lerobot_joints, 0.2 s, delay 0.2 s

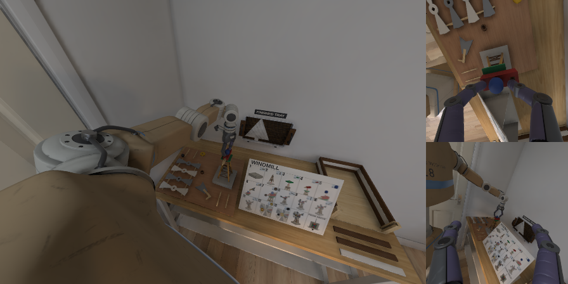R joints 41 57 -15 85 -83 53 104, 383 -261 546, 5 100 -7, 96 -3 30, 126, tips 0 -74 146, 0 74 147. L joints 64 24 -2 20 -67 -77 -120, 505 425 261, 0 1 -100, 97 24 0, 38, tips 0 27 146, 0 -27 146. Torso joints 697. Base. Head 48 41. Camera 73 62 814, 50 56 -66, 74 -67 0
{"right_j1.pos": 40.9, "right_j2.pos": 56.8, "right_j3.pos": -14.7, "right_j4.pos": 84.7, "right_j5.pos": -83.0, "right_j6.pos": 52.9, "right_j7.pos": 104.2, "right_grip.pos": 100, "right_thumb_x.pos": 0.0, "right_thumb_y.pos": -74.4, "right_thumb_z.pos": 146.1, "right_index_x.pos": 0.0, "right_index_y.pos": 73.6, "right_index_z.pos": 146.7, "left_j1.pos": 63.8, "left_j2.pos": 23.6, "left_j3.pos": -2.3, "left_j4.pos": 19.8, "left_j5.pos": -67.2, "left_j6.pos": -77.1, "left_j7.pos": -119.5, "left_grip.pos": 30, "left_thumb_x.pos": 0.0, "left_thumb_y.pos": 27.2, "left_thumb_z.pos": 146.4, "left_index_x.pos": 0.0, "left_index_y.pos": -27.1, "left_index_z.pos": 146.1, "t1.pos": 696.5, "forward.pos": 0.0, "left.pos": 0.0, "turn_left.pos": 0.0, "pan.pos": 48.0, "tilt.pos": 40.9}

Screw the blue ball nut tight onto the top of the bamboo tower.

{"right_j1.pos": 41.0, "right_j2.pos": 56.8, "right_j3.pos": -14.7, "right_j4.pos": 84.7, "right_j5.pos": -83.0, "right_j6.pos": 52.9, "right_j7.pos": 104.3, "right_grip.pos": 100, "right_thumb_x.pos": 0.0, "right_thumb_y.pos": -74.4, "right_thumb_z.pos": 146.1, "right_index_x.pos": 0.0, "right_index_y.pos": 73.6, "right_index_z.pos": 146.8, "left_j1.pos": 60.3, "left_j2.pos": 22.4, "left_j3.pos": 5.6, "left_j4.pos": 25.1, "left_j5.pos": -65.7, "left_j6.pos": -83.6, "left_j7.pos": -72.9, "left_grip.pos": 30, "left_thumb_x.pos": 0.0, "left_thumb_y.pos": 27.1, "left_thumb_z.pos": 146.4, "left_index_x.pos": 0.0, "left_index_y.pos": -27.3, "left_index_z.pos": 146.1, "t1.pos": 696.3, "forward.pos": 0.0, "left.pos": 0.0, "turn_left.pos": 0.0, "pan.pos": 47.9, "tilt.pos": 40.9}
